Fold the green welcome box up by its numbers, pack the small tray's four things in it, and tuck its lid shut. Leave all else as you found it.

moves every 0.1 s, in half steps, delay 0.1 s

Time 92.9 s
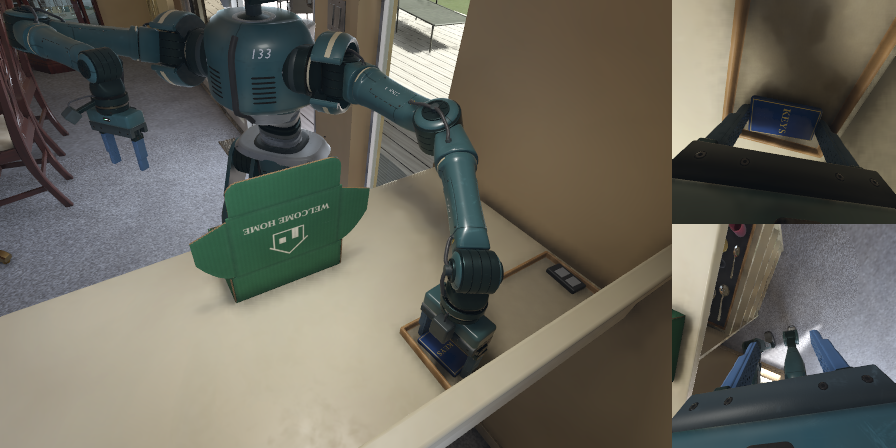C542 R387630442500600490406503535070e328575493 L554661344500600500559500419090e551589417

L500480500
L499448502500500500505
L499410504
L498386519
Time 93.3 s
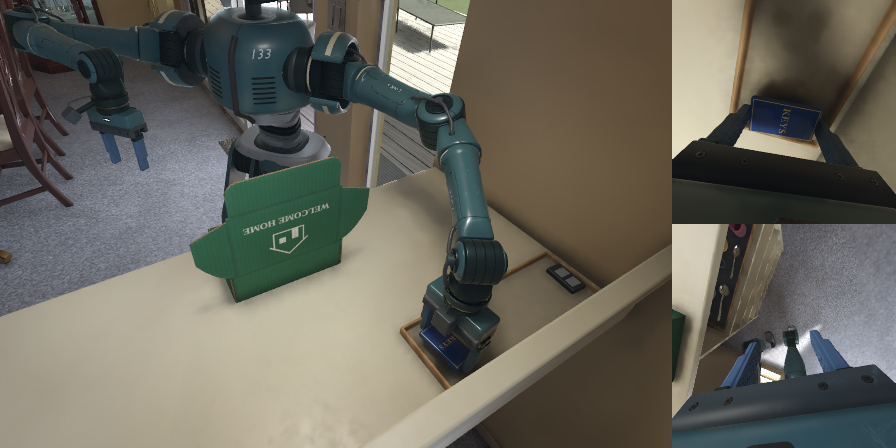C542 R387630442500600490406503535070e328575493 L554653344500600500558500419089e552587418

L494384542501500498505
L491392562503502500500
L486400574502504501500
L477410582
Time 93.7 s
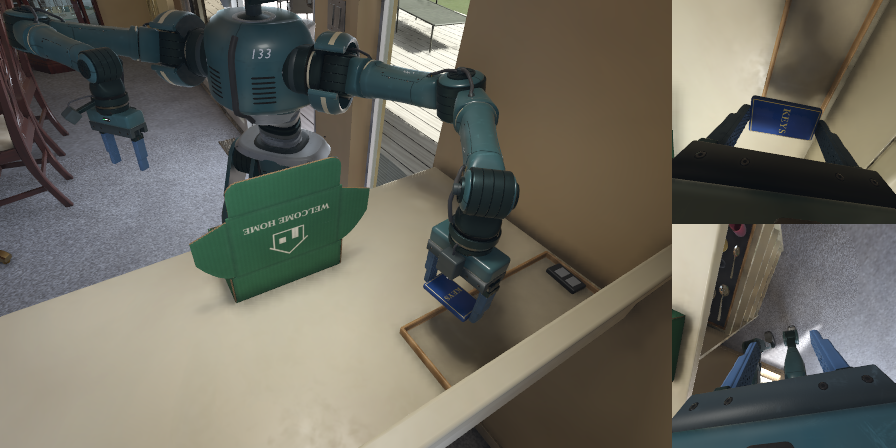C542 R387630442500600490406503535070e328575493 L552629354500600500558500418089e561578426

L466418586500502500500
L455426590503504500500
L447436594503504500500
L440444596502504501500
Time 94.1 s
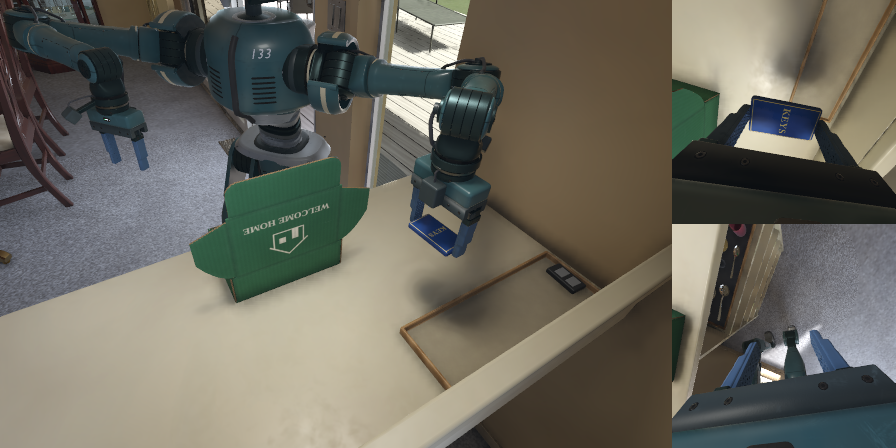C542 R387630442500600490407503535070e328575493 L545612372500600499555499417089e571578438

L438448596502504501500
L438454596e511500519
L437466593503504500500e509488520
L439476592e508484519
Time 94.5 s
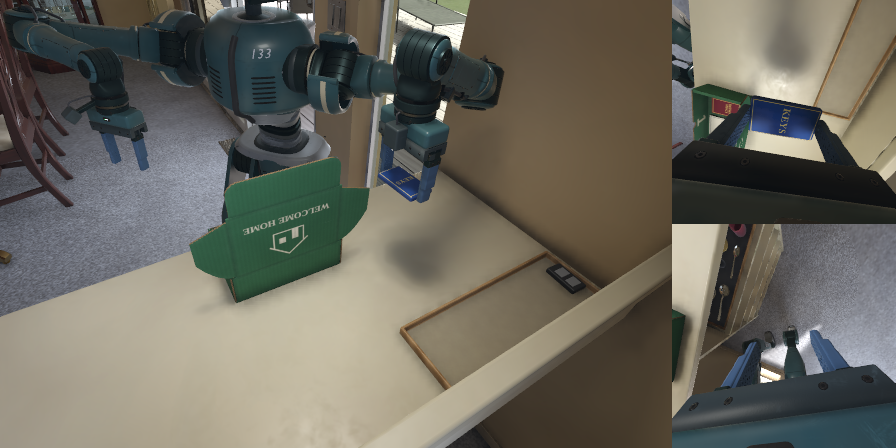C542 R387630442500600490407503535070e328574493 L532602393500600499553499415089e575580444

L433486598503504503500e506490515
L425496599503504503500e500492503
L414506590
L405516570503504500500
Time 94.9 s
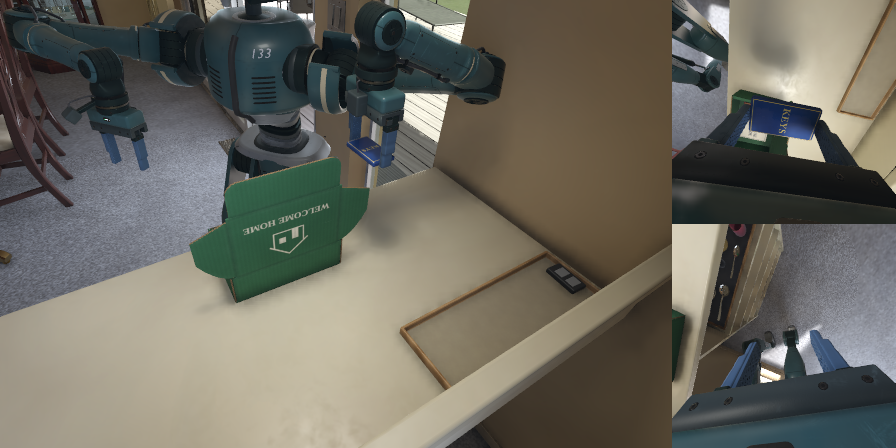C542 R387630442500600490406503535070e328574493 L517599413500600499551499414089e576578447

L392530531
L386540495503504503500e439422448
L385546471503504503500e424424438
L388546461e412438434
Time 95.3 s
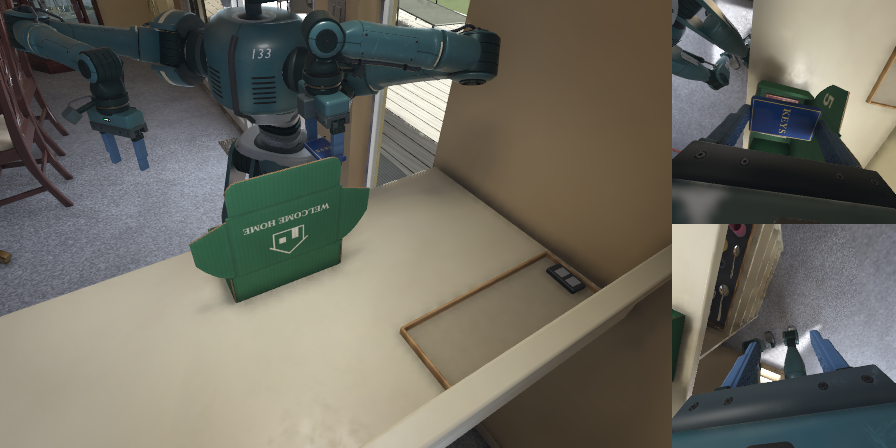C542 R387630442500600490406503535070e328574493 L495606417501600500549499413089e568565439

L389550456500502503500e403452432
L394558453
L410574453
L429590451
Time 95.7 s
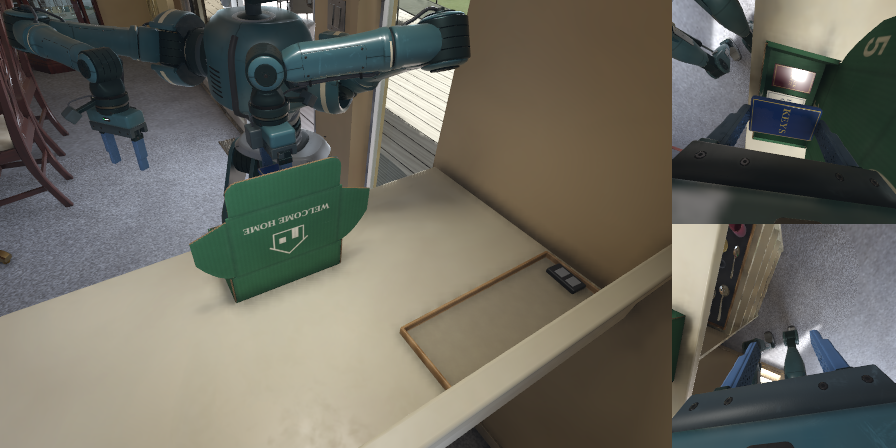C542 R387630442500599490407503535070e328574493 L473617408501600500548499412089e548554425

L454604452e443530453
L474600459e459534464
L489562476
L496522492
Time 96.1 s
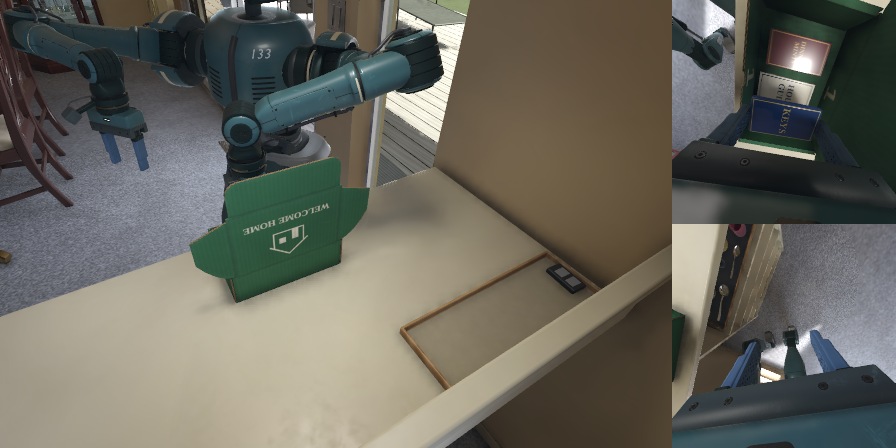C542 R387630442500600490406503535070e328575493 L465636398501600500548500412089e535559415

hold
hold
L500536500
L500568500
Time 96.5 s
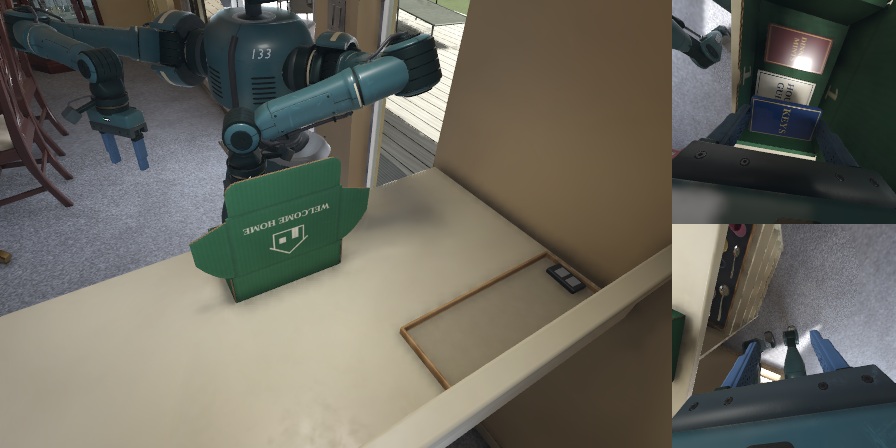C542 R387630442500599490406503535070e328575493 L464638398500600499548500412089e534560414

L502582501
L500578500e495550481
L499562502
L499542502
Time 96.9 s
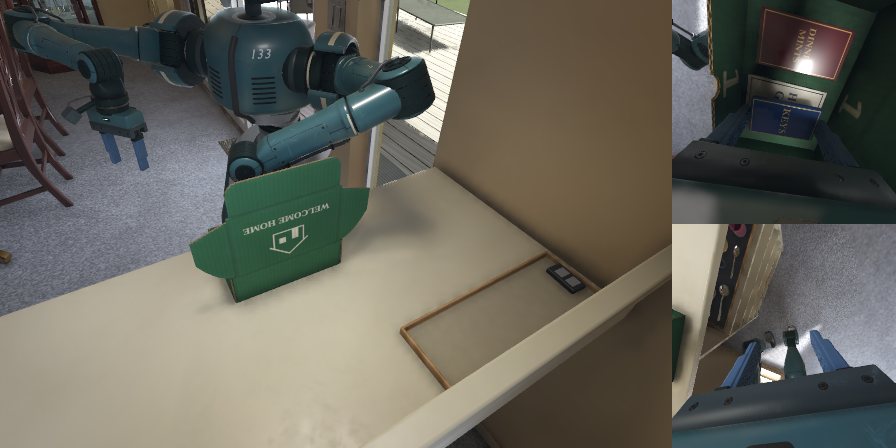C542 R387630442500600490407503535070e328575493 L465655398501600500548500412089e532568410

L500520500
L502508501500502500514
hold
L500500500
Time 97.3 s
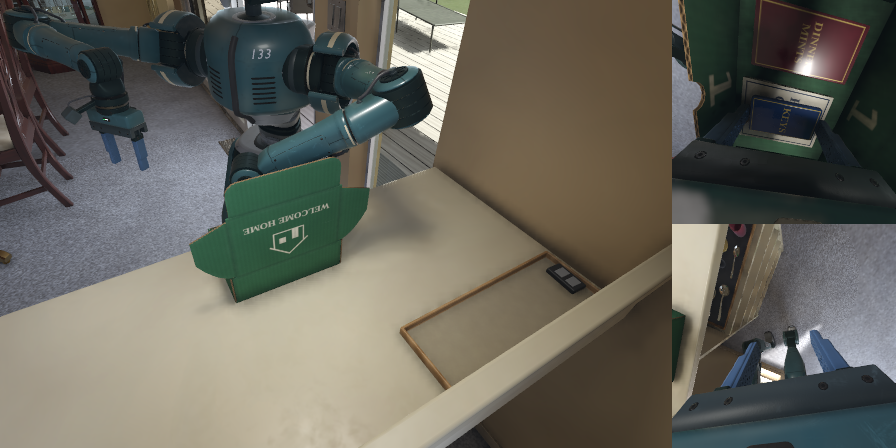C542 R387630442500599490407503535070e328575493 L465659398500600500547500412097e531572409

hold
hold
hold
L499446502
L496394505
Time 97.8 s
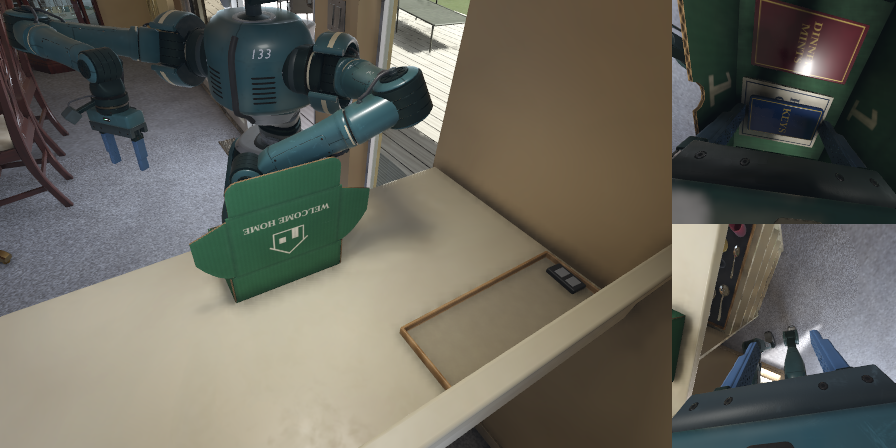C542 R387630442500600490407503535070e328575493 L465658398501600500547500412103e532570410

L498370512
L505372519e526446531
L519378528e535450536
L535388539e548462542
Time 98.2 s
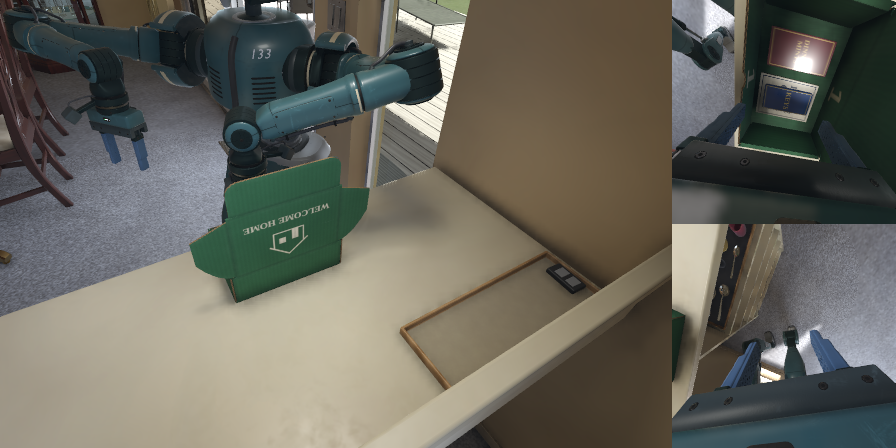C542 R387630442500600490406503535070e328575493 L465634400500600500547500412103e536562415

L563406543e569480551
L587426545501498498500
L603442545
L611452544501500498483
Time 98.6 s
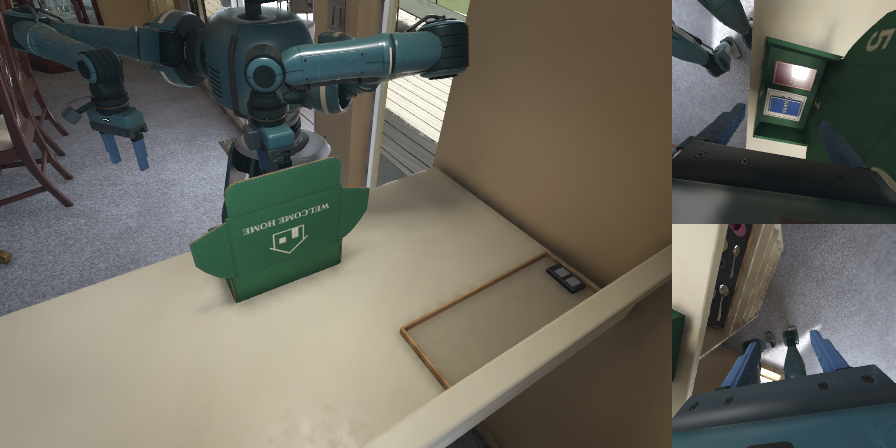C542 R387630442500600490406503535070e328575493 L477613409500600500547500412103e550557425

L614454541
L613456532
L614464502504498495500
L612474467505498491500
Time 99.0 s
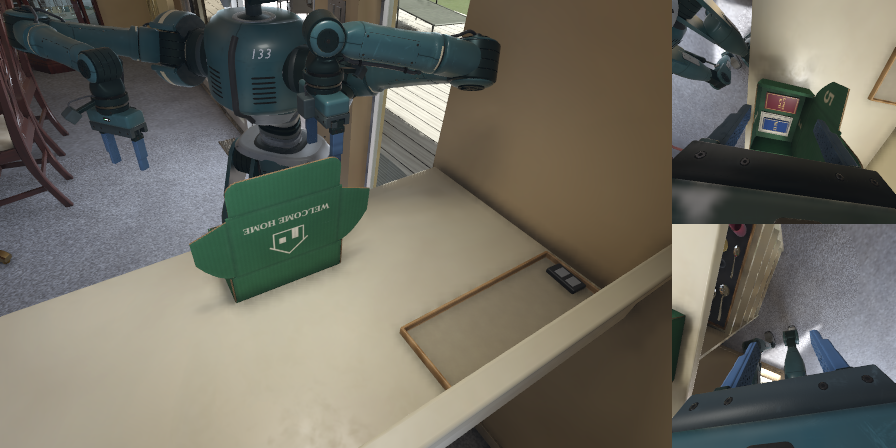C542 R387630442500600490406503535070e328575493 L501603418500600499547500412086e569569440

L601486430506500489500e516516521
L586498407506500489500e502486510
L583510400503500490500e496486499
L588522404503500490500e495496493
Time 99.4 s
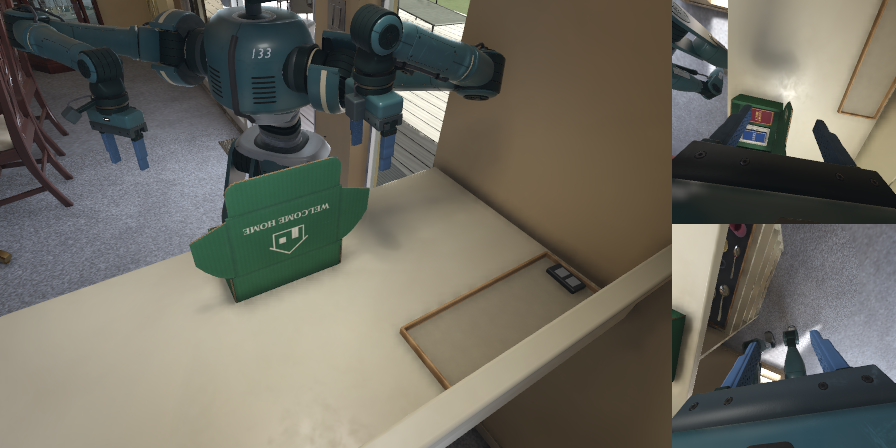C542 R387630442500599490407503535070e327574493 L522599406505600503548501412086e574574445

L596536413503500490500e498512490
L600548424503500490500e499516492
L603556434503500490500
L604558438503500490500
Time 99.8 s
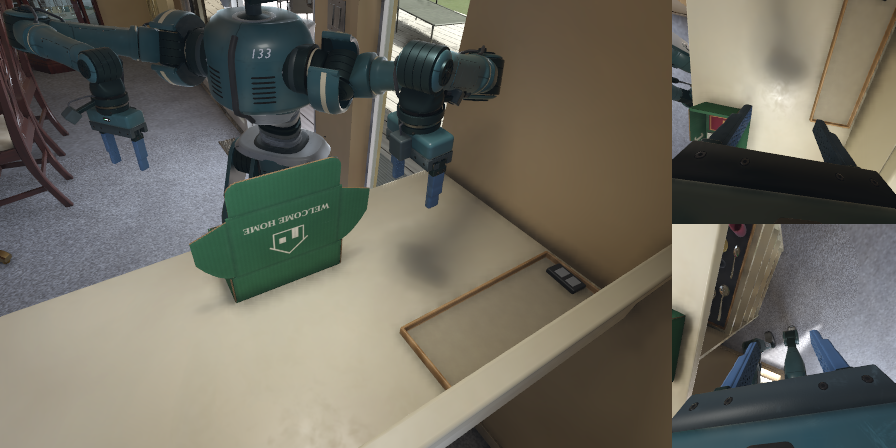C542 R387630442500599490406503535070e328574493 L541606388510599507548501412086e574576444

L606560439504500488500
L608560443504500488500
L614558461503500490500
L620556482503500490500e504526498
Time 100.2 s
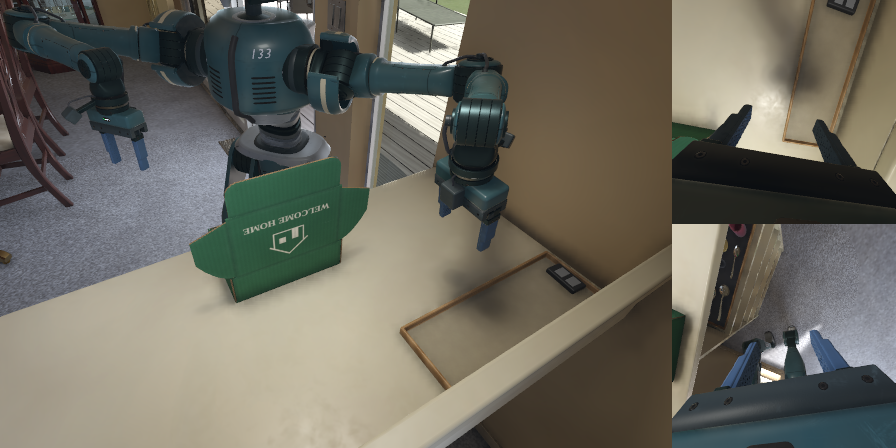C542 R387630442500599490406503535070e328574493 L563618375516598510548501412086e572577441

L623552507503500490500e514538514
L624548525503500490500e520538524
L623544533503500490500
L622544537504500488500
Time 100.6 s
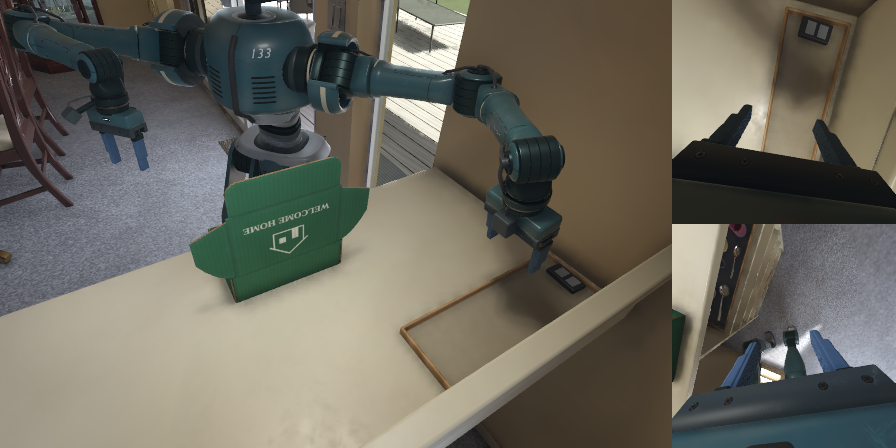C542 R387630442500600490406503535070e328574493 L591629377523596513548501412086e576585444

L621544539504500488500
L621544539505500491500
L621542539502500494500
L612540534501500496500
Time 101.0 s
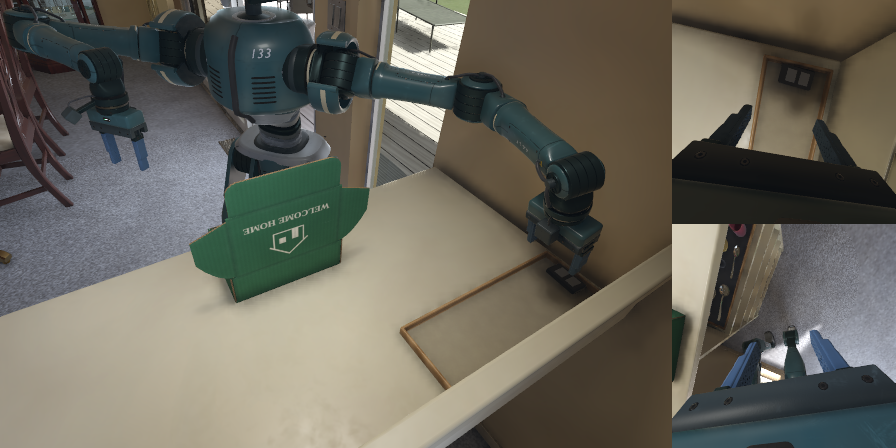C542 R387630442500599490406503535070e328574493 L616639385528595516548501413086e577588447

L573530518501500496500
L531518500
L506508492
hold
